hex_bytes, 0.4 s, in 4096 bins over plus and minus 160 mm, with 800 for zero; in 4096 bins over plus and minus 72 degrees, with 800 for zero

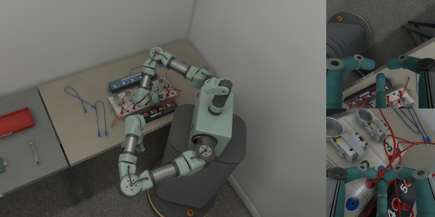R 146 1485 1136, 53 61 59, 77 -5 -64, 9, tips 0 -15 134, 11 7 132, -7 8 131. L -2 1354 691, 0 100 0, -91 0 -42, 24, tips 0 20 133, 17 -10 132, -17 -10 133. Base. Camera 1540, 9 81 57, 99 -11 0

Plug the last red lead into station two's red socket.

7847E97BC81F6E6834FFF8008008007F47F87F58107FC8007FE809804800800800D4B800800800800800800800800800800800800
